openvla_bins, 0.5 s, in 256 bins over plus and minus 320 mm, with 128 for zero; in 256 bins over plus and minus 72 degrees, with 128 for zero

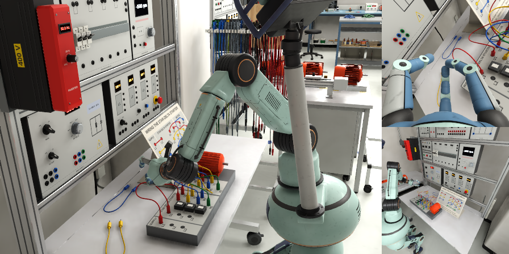R -147 160 1355, -48 14 87, 63 74 23, 19, tips 0 -34 147, 7 4 147, -8 5 147. Base. Camera 881, -3 -93 -36

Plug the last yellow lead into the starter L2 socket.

102 130 134 88 166 175 34 128 128 128 128 128 128 128 128 128 128 128 128
